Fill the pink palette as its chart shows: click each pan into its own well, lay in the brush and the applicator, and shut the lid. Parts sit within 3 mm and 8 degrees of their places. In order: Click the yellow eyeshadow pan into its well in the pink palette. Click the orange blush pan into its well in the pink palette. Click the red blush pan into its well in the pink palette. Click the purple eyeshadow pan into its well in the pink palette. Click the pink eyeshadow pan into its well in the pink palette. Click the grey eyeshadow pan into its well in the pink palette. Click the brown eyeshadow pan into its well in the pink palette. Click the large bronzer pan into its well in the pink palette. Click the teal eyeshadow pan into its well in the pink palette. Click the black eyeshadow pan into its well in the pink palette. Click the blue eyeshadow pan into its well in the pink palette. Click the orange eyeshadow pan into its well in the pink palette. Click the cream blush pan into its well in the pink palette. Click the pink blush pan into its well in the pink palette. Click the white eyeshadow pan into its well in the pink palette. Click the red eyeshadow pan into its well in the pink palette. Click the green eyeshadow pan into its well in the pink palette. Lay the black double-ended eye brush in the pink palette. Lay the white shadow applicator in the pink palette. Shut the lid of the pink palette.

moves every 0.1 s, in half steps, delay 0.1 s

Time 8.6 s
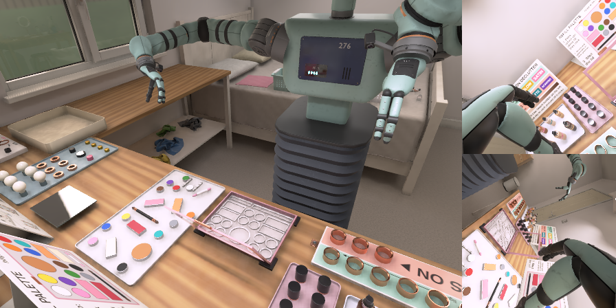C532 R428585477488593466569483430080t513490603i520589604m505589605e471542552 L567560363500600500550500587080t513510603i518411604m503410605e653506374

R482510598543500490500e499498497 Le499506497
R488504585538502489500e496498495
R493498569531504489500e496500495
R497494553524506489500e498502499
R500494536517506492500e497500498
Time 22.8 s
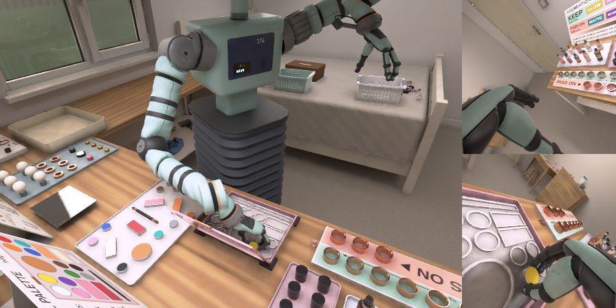C532 R507657376500600500599500483027t513520605i520560605m506560605e434607429 L596560440500600500447500585080t513510603i518411604m503410605e627508522

R499486502
R499478502t500504500i500497500m500497500
R499484502t500506500i500495500m500495500
Rm500495500
Rt500504500i500495500m500495500
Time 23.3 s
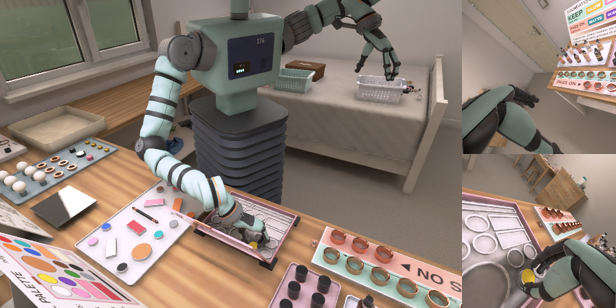C532 R507654376500600500599500483019t513524605i520556605m506556605e433607429 L596560441500600500448500585080t513510603i518411604m503410605e627508522

Ri500499500m500499500
Rt501506498i499497499m500497499
Rt500501500i500499500m500499500
R501502503t500505499i499497500m500497499
R501506506t500507498i499496499m499496499
R499508504t500499500i499500500m500499500
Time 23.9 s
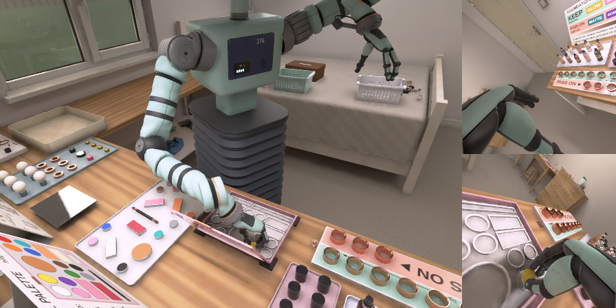C532 R507655376500600500599500483009t513530604i519552605m506551605e433607429 L596560440500600500448500585080t513510603i518411604m503410605e627508522

R499508502t500496501i501500500m500501501
hold
Rt499493502i501502501
Rt499493502m500502501
Rt499492502i501503501m500503501
R498502503t499488502i501506501m500506501
R490490508t499481501i501513501m500513501
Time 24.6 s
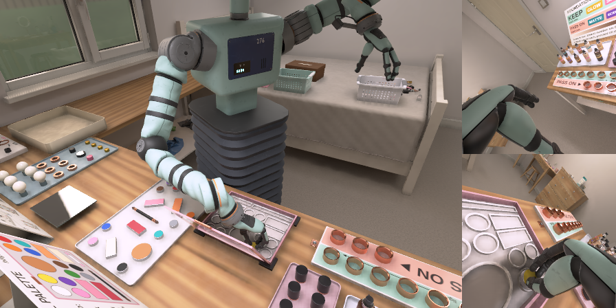C532 R508655376500600500599500483008t513530604i520551605m505552605e433607429 L596560441500600500447500585080t513510603i518411604m503410605e627508522

R481478514t500475500i500516500m500518500
R468466524500498500500t500488500i499510500m500512500
R451466535500496500500t500498500i499504500m500504500e452492526
R435484548500494500500t500504500m500498500
R424502555500492500500
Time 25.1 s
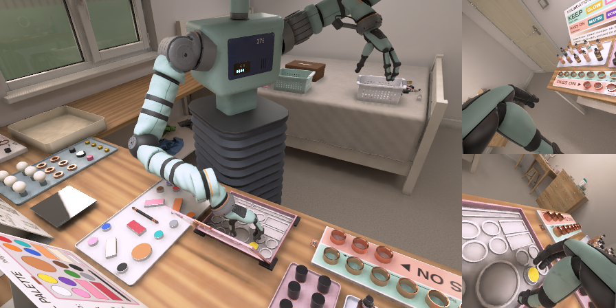C532 R499649382500600499599500485043t512511605i520566606m505567606e422605436 L596560440500600500447500585080t513510603i518411604m503410605e627508522

R417508558502492501500
R416506560502494501500
R416504563500494500500
R416500563500492500500
R417498561502492501500
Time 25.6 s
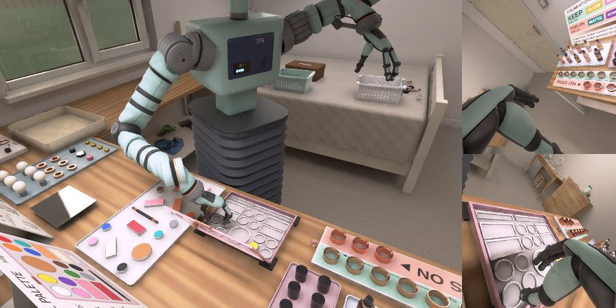C532 R477651399500600499600500491039t512513605i520565606m505565605e403599454 L596560440500600500448500585080t513510603i518411604m503410605e627508522

R416496560502494501500
R417494561502494501500
R419492559502492501500
R431494551500494500500
R445496541500496500500
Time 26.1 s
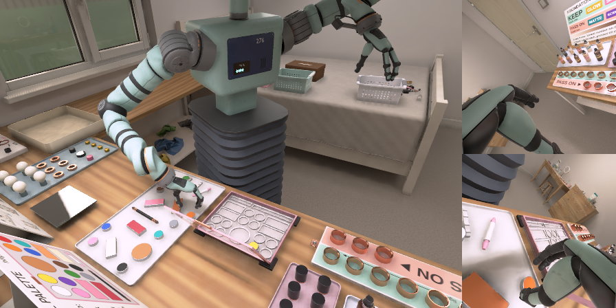C532 R454650415500600499600500498039t512513605i520565606m505565605e391587472 L596560441500600500448500585080t513510603i518411604m503410605e627508522

R459496530
R472498520502498501500
R486498510
hold
hold
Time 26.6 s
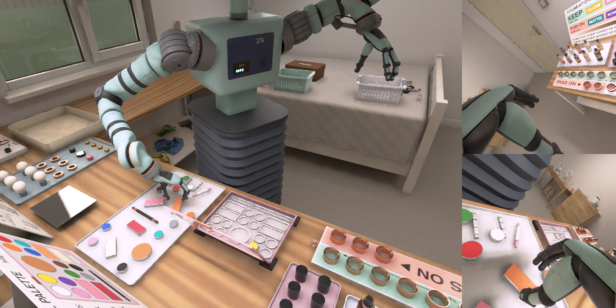C532 R446650421500600500600500500039t512513605i520565606m505565605e388582477 L596560441500600500447500585080t513510603i518411604m503410605e627508522

hold
hold
R501518503500502500500
R501536503500504500500
R500534500498504499500
R500524500
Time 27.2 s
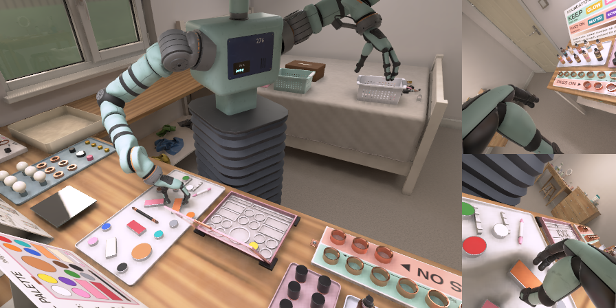C532 R447656421500600500600500498039t512513605i520565606m505565605e390586477 L596560441500600500448500585080t513510603i518411604m503410605e627508522

R500512500
hold
hold
Rt500502500i500497500m500497500
Rt500508500i500491500m500491500
Rt500512500i500488500m500488500
